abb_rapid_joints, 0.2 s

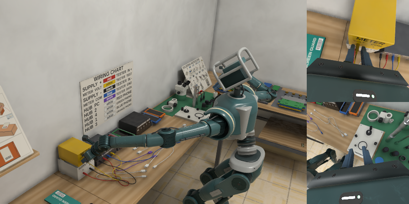R joints 116 119 -82 130 -64 82 -20, 292 -390 259, 54 39 -74, 59 -81 -1, 26. L joints 92 64 -105 33 -52 51 -44, 582 674 127, 66 -1 -75, -1 -100 0, 20. Torso joints 295. Base. Camera -373 1606 1087, 46 -78 -43, -85 -53 4
T_ROB_R: MoveAbsJ [115.5,119.3,-81.8,129.9,-63.6,82.1,-19.7], vmax, fine, tool0;
T_ROB_R: g_MoveTo 26.0;
T_ROB_L: MoveAbsJ [92.2,64.3,-104.6,33.0,-51.6,50.8,-44.0], vmax, fine, tool0;
T_ROB_L: g_MoveTo 19.6;
Set_torso [295.2];
Set_base [0.0,0.0,0.0];

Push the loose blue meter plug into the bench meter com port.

T_ROB_R: MoveAbsJ [115.5,119.4,-81.8,130.0,-63.6,82.2,-19.7], vmax, fine, tool0;
T_ROB_L: MoveAbsJ [92.9,64.8,-105.0,33.8,-52.2,51.1,-43.3], vmax, fine, tool0;
Set_base [0.0,0.1,0.0];
